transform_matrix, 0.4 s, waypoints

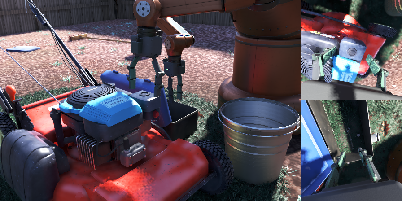R 466 -262 202, 0 0 -100, -100 -1 0, 50. L 825 -93 383, 13 0 -99, 0 100 0, 114. Camera 1437 575 714, -64 -67 -38, -71 71 -5
right matrix: 0.006 -1.000 -0.003 0.466 -1.000 -0.006 0.001 -0.262 -0.001 0.003 -1.000 0.202; gripper: 0.050
left matrix: -0.991 0.002 0.131 0.825 0.003 1.000 0.003 -0.093 -0.131 0.004 -0.991 0.383; gripper: 0.114

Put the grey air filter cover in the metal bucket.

right matrix: 0.006 -1.000 -0.003 0.466 -1.000 -0.006 0.001 -0.262 -0.001 0.003 -1.000 0.201
left matrix: -0.990 0.004 0.139 0.825 0.004 1.000 -0.001 -0.093 -0.139 -0.001 -0.990 0.370
